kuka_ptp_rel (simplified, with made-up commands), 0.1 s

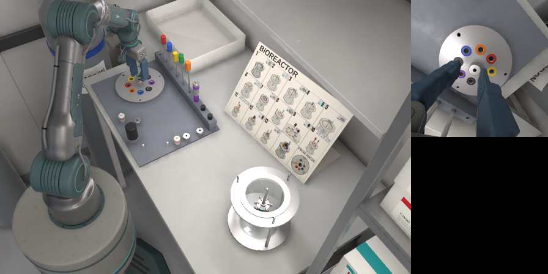R joints -22 38 94 -1 49 25, 576 219 77, -1 -2 -100, 4 100 -2, 39. Torso joints 174. Base. Camera -247 -668 1223, 50 34 -80, 56 -83 0

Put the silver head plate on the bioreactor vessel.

; hold
